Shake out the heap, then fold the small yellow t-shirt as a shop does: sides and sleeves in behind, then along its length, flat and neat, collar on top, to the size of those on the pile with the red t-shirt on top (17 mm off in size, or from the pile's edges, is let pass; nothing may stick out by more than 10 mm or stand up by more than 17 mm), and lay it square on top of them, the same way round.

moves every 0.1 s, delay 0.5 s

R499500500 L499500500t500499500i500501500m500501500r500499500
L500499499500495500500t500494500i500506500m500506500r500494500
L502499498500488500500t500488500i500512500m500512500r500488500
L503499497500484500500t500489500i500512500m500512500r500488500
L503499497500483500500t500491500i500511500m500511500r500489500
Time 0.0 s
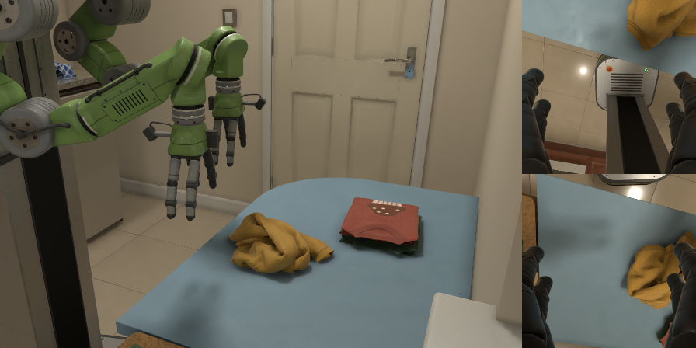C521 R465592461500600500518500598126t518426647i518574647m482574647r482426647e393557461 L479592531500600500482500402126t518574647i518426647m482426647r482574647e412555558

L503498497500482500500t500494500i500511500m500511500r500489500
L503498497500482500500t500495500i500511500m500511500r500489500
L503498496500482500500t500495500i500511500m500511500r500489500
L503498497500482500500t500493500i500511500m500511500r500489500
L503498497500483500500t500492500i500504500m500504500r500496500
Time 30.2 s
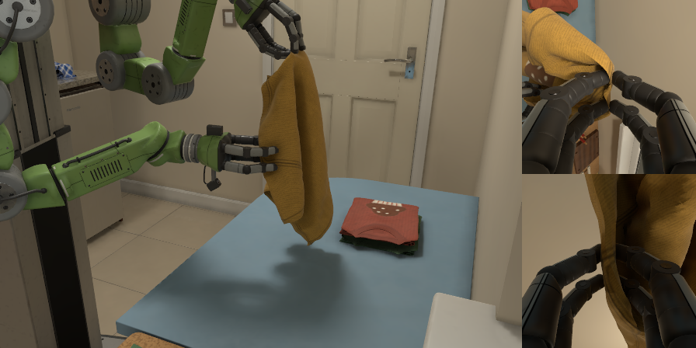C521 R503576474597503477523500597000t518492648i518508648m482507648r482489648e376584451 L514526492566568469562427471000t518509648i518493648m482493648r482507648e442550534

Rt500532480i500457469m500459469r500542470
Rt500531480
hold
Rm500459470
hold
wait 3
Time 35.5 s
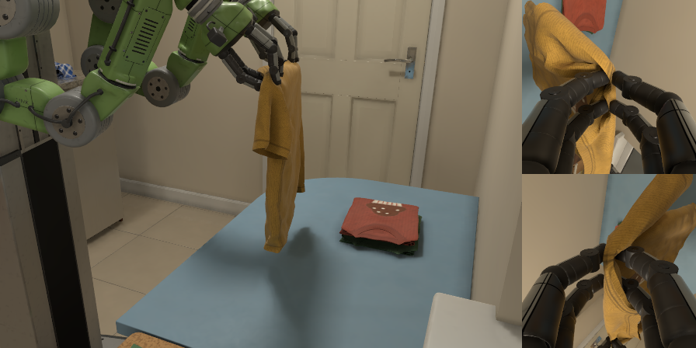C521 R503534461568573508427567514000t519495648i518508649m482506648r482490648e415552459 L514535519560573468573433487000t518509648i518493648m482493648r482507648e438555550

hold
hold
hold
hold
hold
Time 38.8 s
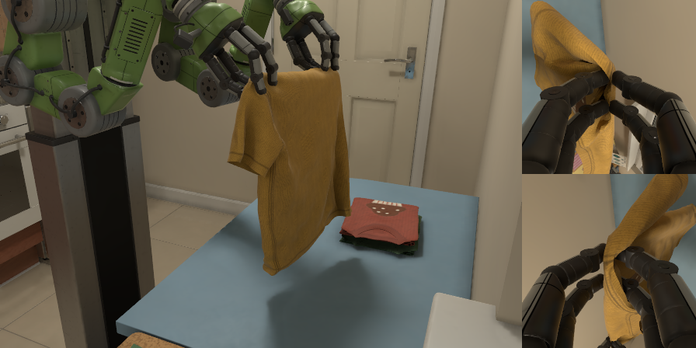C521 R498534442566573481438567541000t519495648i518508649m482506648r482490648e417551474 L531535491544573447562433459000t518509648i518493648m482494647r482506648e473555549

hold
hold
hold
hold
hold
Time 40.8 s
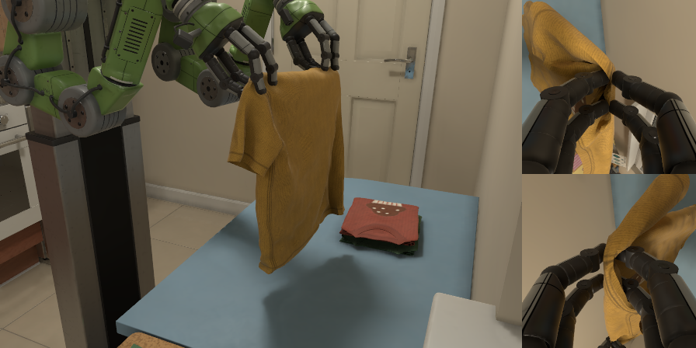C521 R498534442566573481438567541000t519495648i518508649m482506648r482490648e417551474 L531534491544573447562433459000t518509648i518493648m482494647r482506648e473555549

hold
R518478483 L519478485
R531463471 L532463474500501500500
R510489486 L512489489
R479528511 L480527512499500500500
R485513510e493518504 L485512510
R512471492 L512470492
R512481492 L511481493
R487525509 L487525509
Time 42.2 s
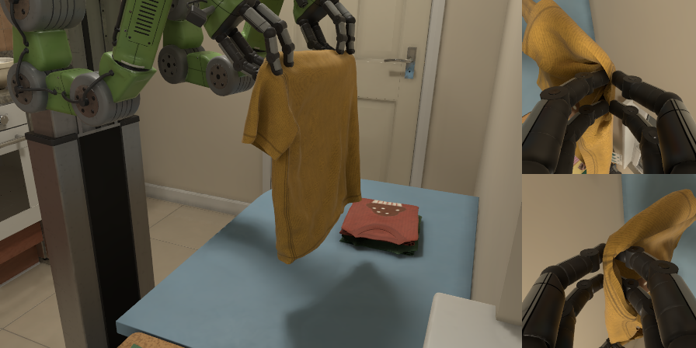C521 R502531437566573481438567541000t519495648i518508649m482506648r482490648e422549470 L535531487543573447562433459000t518509648i518493648m482494647r482506648e477551546

R491513506 L491514506
R504498497 L505499497
R507499495 L508499495
hold
Lm500539472
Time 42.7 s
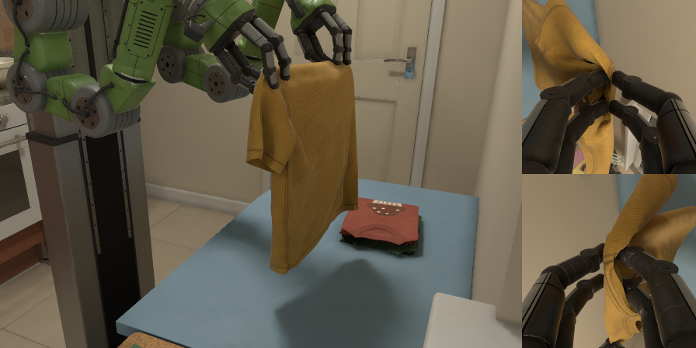C521 R501534438566573481438567541000t519495648i518508649m482506648r482490648e424550469 L534534488543573447563434459000t518509648i518493648m482494647r482506648e477551546

R498499502500500500500
hold
hold
hold
R500500499
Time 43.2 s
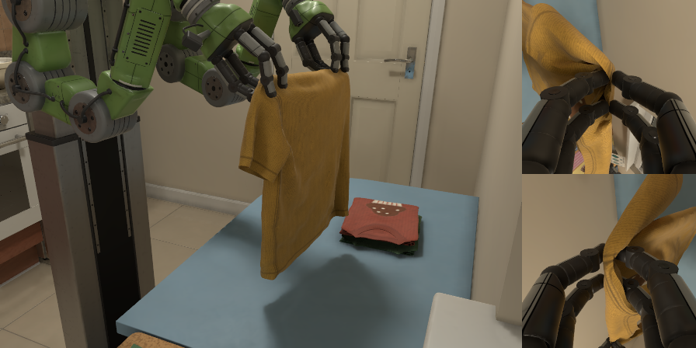C521 R502535437566573481438567541000t519495648i518508649m482506648r482490648e423553470 L535535487543573447562433459000t518509648i518493648m482494647r482506648e476554547

hold
hold
hold
L499500501
R498499501
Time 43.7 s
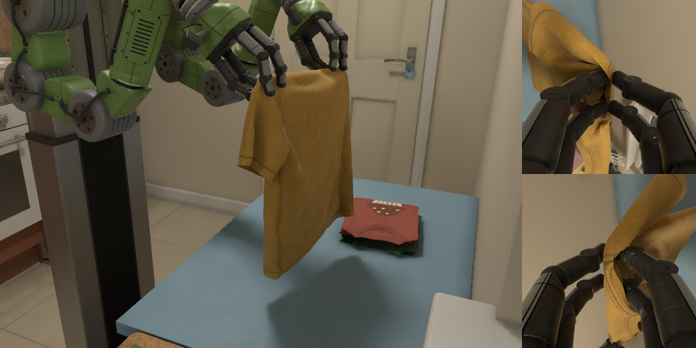C521 R501534437566573481438567541000t519495648i518508649m482506648r482490648e423553470 L534534488543573446562433459000t518509648i518493648m482493648r482505647e476554547

hold
hold
R499499501
hold
hold
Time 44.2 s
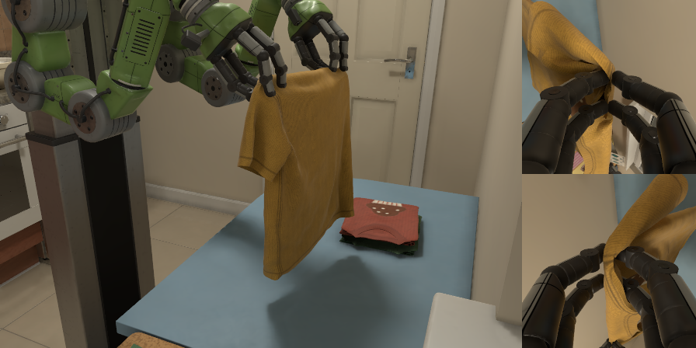C521 R501534437566573481438567541000t519495648i518508649m482506648r482490648e423553470 L534534488543573446562433459000t518509647i518493648m482494647r482505648e476554547

hold
hold
hold
R510501493 L510501493
R520501486 L520502486
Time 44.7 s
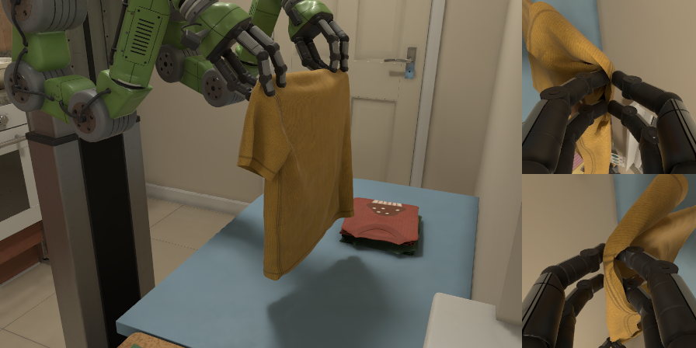C521 R501534437566573481438567541000t519495648i518508649m482506648r482490648e423553470 L534534487543572446562433459000t518509647i518493648m482494647r482505647e476554547

R525502482499500499500 L526503483499500499500
R525502482 L526503483
R524502483499500498500 L525502483
R523500484 L524500484499499498500
R523501484 L523501484
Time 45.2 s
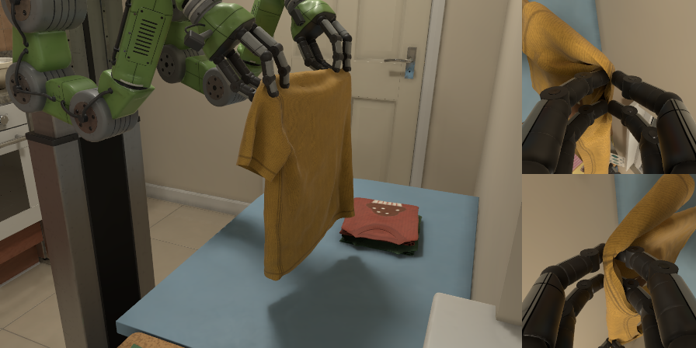C521 R504534436566573481438567541000t519495648i518508649m482506648r482490648e424552469 L537534486543573447562433459000t518509647i518493648m482494647r482505647e477554546

R523501483499500499500 L523501484499500498500
R524502483499500498500 L524501483
R524502483 L524502484
R519504486499501499500 L520505487499499499500
R513505490 L515506491500499498500
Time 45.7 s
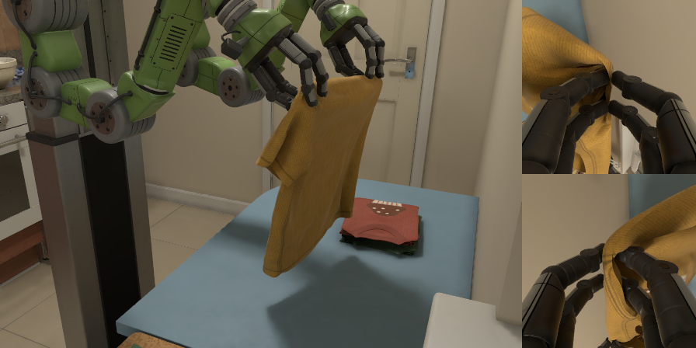C521 R519536426567572481439568540000t519495648i518508649m482506648r482490648e435550462 L552536476544572446562432460000t518509647i518493648m482494647r482505648e488552539

R510505494499501499500 L511506493500499498500
R509505494499501499500 L509506494500499498500
R510506493 L510506493
R511507493499501500500 L510506492500499499500
R511507492498501500500 L511506492
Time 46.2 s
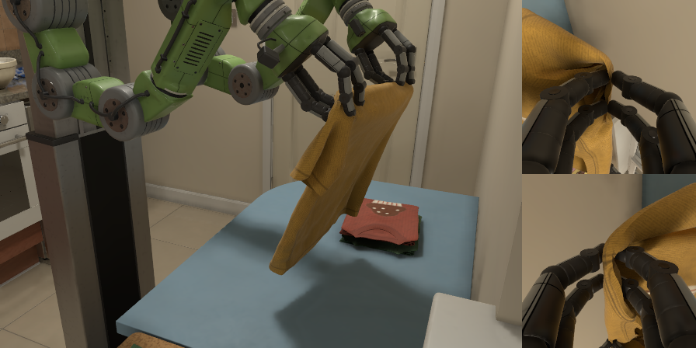C521 R531538418568571480439569540000t519495648i518508649m482506648r482490648e441548458 L564538468545571446560431460000t518509647i518493648m482494647r482505647e494550534

R510506492 L511506493500499499500
R510506493 L510507493
R509507494499501500500 L508506494500499499500
R503512499 L502513499501499499500
R496519503500501501500 L496518503502499500500
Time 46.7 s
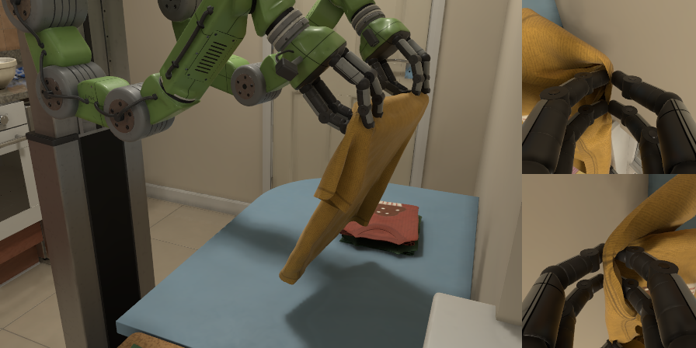C521 R537542414567570477440570539000t519495648i518508649m482506648r482490648e444549457 L570542464547570447560430461000t518509647i518493648m482494647r482505648e496550533

R492523505500501502500 L493525505503499501500
R493523505500501503500 L492525504502499501500
R494524505500501503500 L493524504502499501500
R493523505501501503500 L492523505502499501500
R488522508501501502500 L488523508503500502500
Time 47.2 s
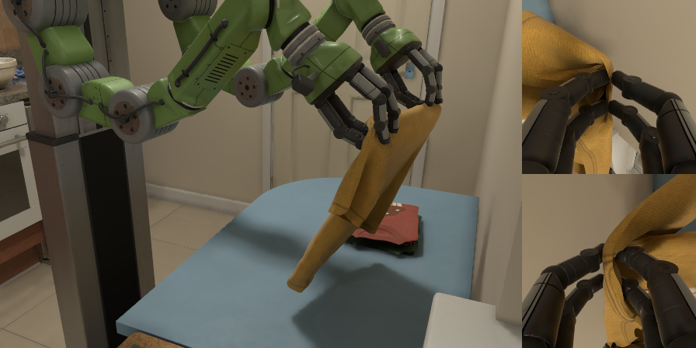C521 R540548412567571476440570539000t519495648i518508649m482506648r482490648e445551457 L573548462548571448560430461000t518508647i518493648m482494647r482506648e496552532

R484522511501501502500 L485521510503499502500
R483521512501501502500 L483522512
R483521512501501503500 L483521512502499501500e488518509
R483522511 L482523511502500502500e487518509
R484522511501500503500 L483522511502500502500e488514510
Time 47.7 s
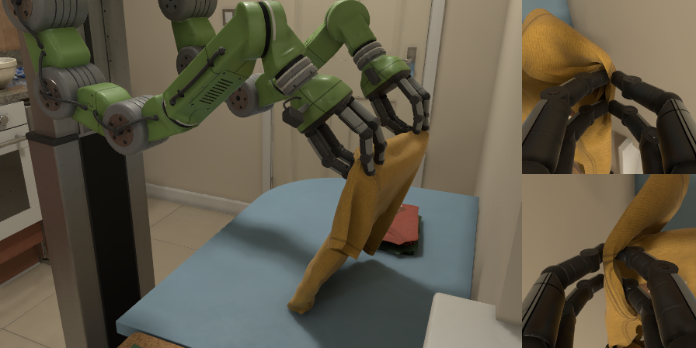C521 R536561414563574476437567541000t519495648i518508649m482506648r482490648e440557461 L569561465547574452562433459000t518508647i518493648m482494647r482505648e490559535

R484521511501500503500 L484520511502500502500e486510511
R483522512501501503500 L483522512503500502500
R483522512501501502500 L483523512503500502500
R484522511501500502500 L484522512502499502500
R484523511501500503500 L484523512501499502500
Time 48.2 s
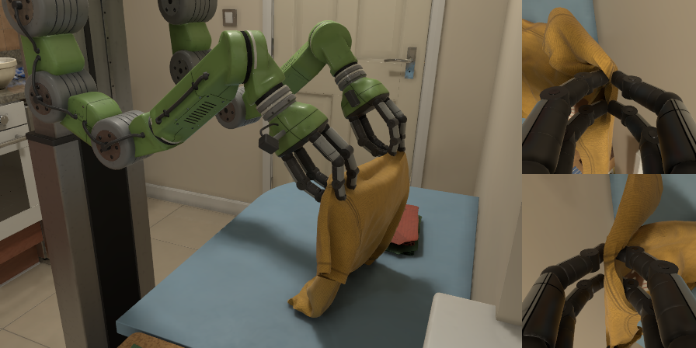C521 R527572420559577476435563542000t519495648i518508649m482506648r482490648e432565466 L560573470546576455565436458000t518508647i518493648m482494647r482505648e482567541

R484522511501501503500 L483523511501500502500
R483521511 L483521511501500501500
R482520512501500502500 L481522513502500502500
R481520513 L481520513
R481520513501500501500 L481520512501500501500
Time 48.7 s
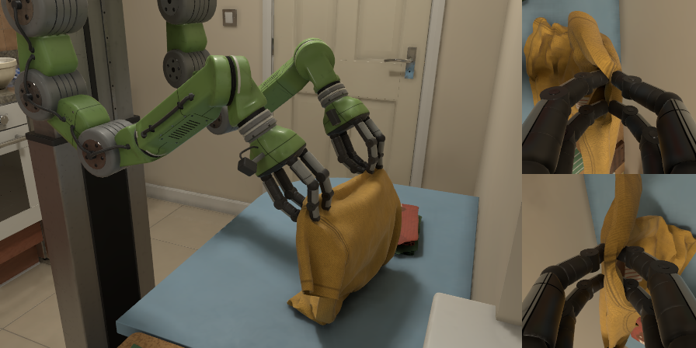C521 R518585426556580477433560544000t519495648i518508649m482506648r482490648e423571471 L552585476543580458567441456000t518508647i518493648m482494647r482506648e474573547

R482520513501500501500 L482521512501500501500
R482520513501500502500 L482521513501500502500
R482520512 L482521513i500541470
R482520512501500501500 L482520512501500501500
R482520512501500501500 L482520512501499501500
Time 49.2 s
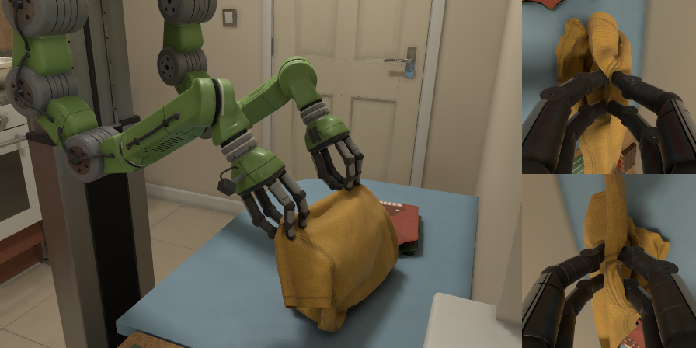C521 R510595431553581477432557545000t519495648i518508649m482506648r482490648e415575476 L543595482542581460568443455000t518508647i518493648m482494647r482506648e467577553

R482520512501500502500 L482521512501500502500
R482521513 L482521513
R481520513501500501500 L482519513501500501500
R481519513501500501500 L482519513501500501500
R481518513 L481518513501500501500
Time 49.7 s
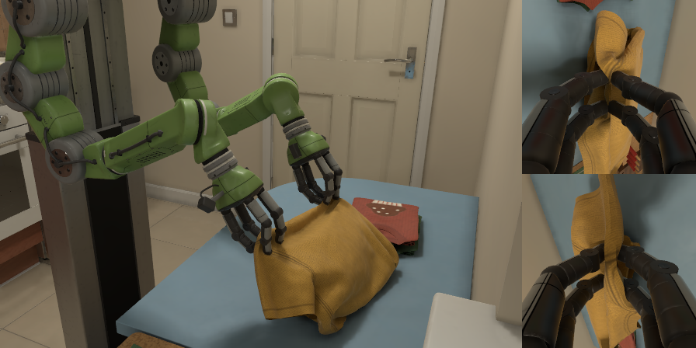C521 R500606438551583479430555546000t519495648i518508649m482506648r482490648e403579482 L534606488540583461570445454000t518508647i518493648m482494647r482506648e457581562

R482517513500500501500 L481517513501500501500
R481517513500500502500 L480518513501500501500
R481517512 L481519513502499501500
R482517512500501501500r500541471 L482518513
R482518513501501501500 L482517512
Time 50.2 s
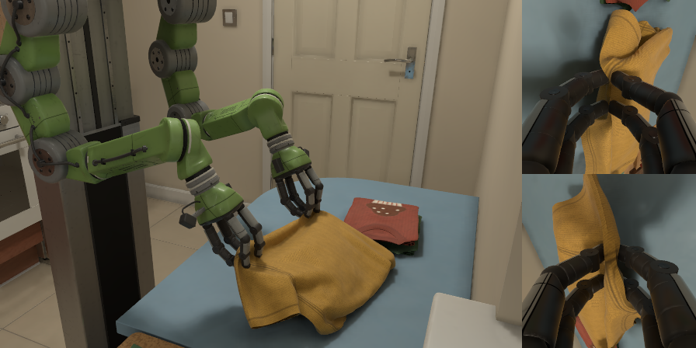C521 R490617445549585480429553547000t519495648i518508649m482506648r482490648e390580488 L523617495538585463571447453000t518508647i518493648m482494647r482506648e447582572

R482517513501500502500 L482516512501500501500
R483513511 L483514512502500501500
R485509510500500501500 L486509510502500501500
R487507509500501501500 L486508509
R487507509500501502500 L486508509501500501500
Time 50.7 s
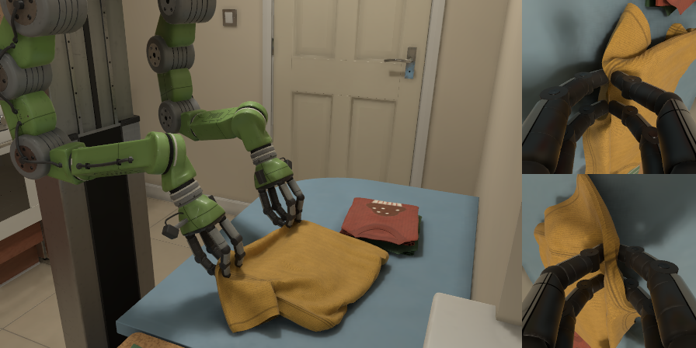C521 R480626451547586480428551547000t519495648i518508649m482506648r482490648e379579492 L513626501537586464572449453000t518508647i518493648m482494647r482506648e439581581

R486508510 L487506508501500501500
R487507509500500501500 L488506509
R487507509501500501500 L487507508501500501500
R487507508501500502500 L488508508502499501500r500461472
R492504505 L493504505
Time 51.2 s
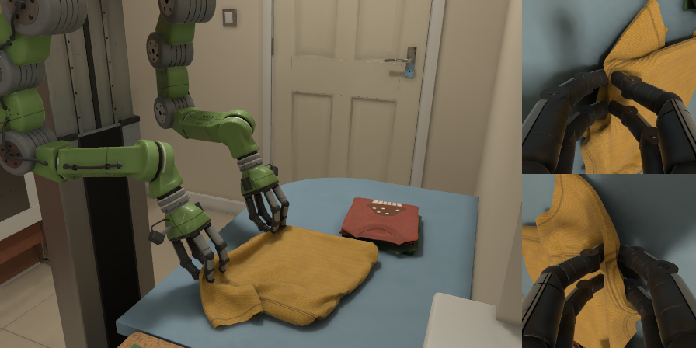C521 R473631456545587480427549548000t519495648i518508649m482506648r482490648e372578493 L506632506536587466573451452000t518508647i518493648m482494647r482505648e436580587

L497501502501500501500
hold
R501500500
Lr500460471
hold
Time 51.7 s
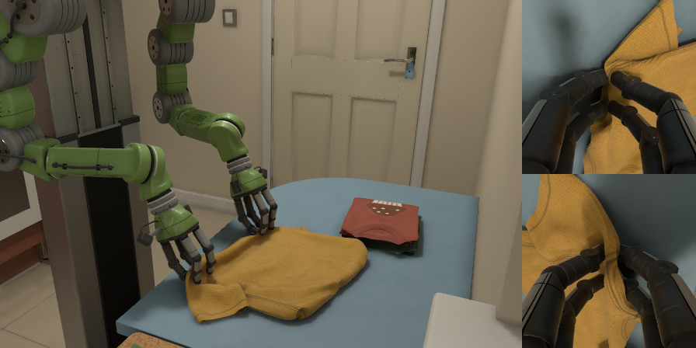C521 R465635460543588480426547548000t519495648i518508649m482506648r482490648e365576494 L499635511536588468574452452000t518508647i518492648m482494647r482505648e433578594

R501500499
R502501499
hold
hold
hold
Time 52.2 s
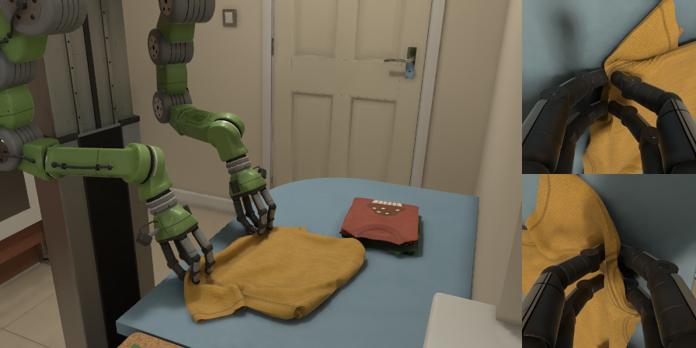C521 R465635460543588480426547548000t519495648i518508649m482506648r482490648e365576494 L499635511535588469574454451000t518508647i518492649m482494647r482505648e433578594

hold
hold
hold
hold
hold
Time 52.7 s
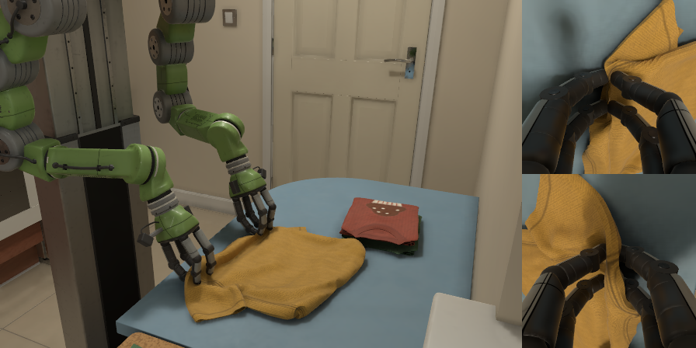C521 R466636460543588480426547548000t519495648i518508649m482506648r482490648e365576493 L499636511535588469574453452000t518508647i518492649m482493648r482505647e433578594

L500500501500500500500
hold
L500501500
hold
hold
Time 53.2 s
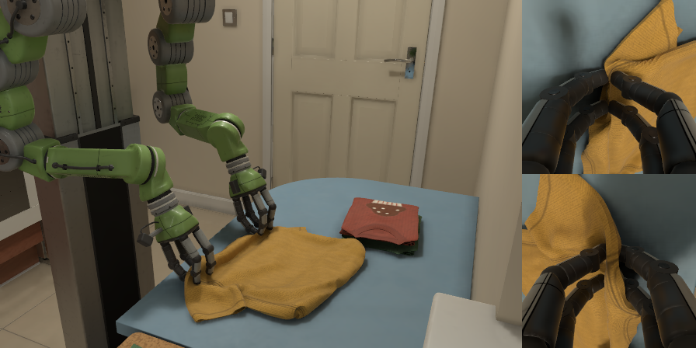C521 R466636460543588480426547548000t519495648i518508649m482506648r482490648e365576493 L499635511535588469574453452000t518508647i518492649m482494647r482505648e433578594

hold
hold
hold
hold
hold
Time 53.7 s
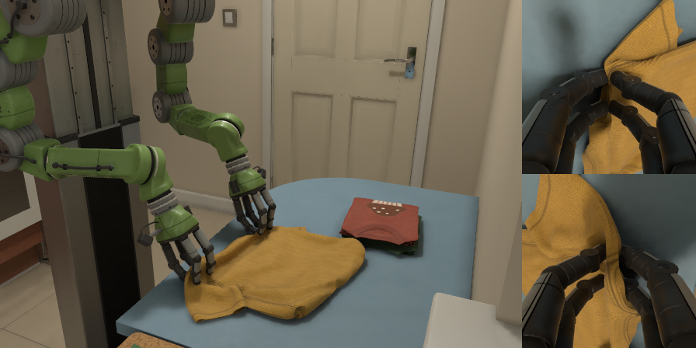C521 R466636460543588480426547548000t519495648i518508649m482506648r482490648e365576493 L498636511535588469574453452000t518508647i518492649m482494647r482505648e433578594

hold
hold
hold
hold
hold
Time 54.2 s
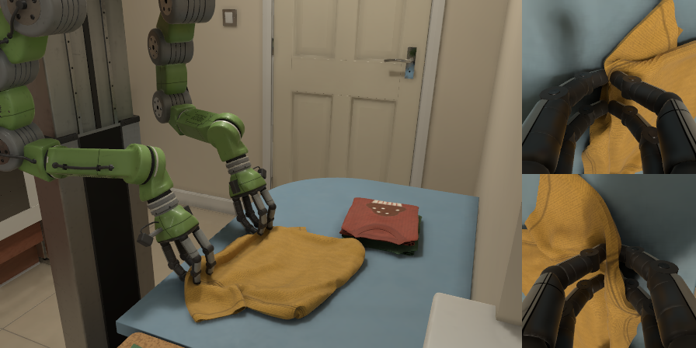C521 R466636460543588480426547548000t519495648i518508649m482506648r482490648e365576493 L499636511535588468574453452000t518508647i518492649m482494647r482505648e433578594

hold
hold
hold
hold
hold
hold
